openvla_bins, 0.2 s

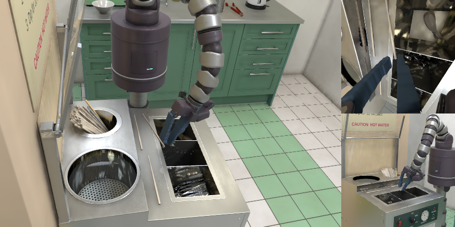R -7 112 1262, -50 79 36, 72 15 67, 22. Camera 1153, 9 -79 -60

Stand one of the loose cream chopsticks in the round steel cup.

122 138 132 126 129 130 48
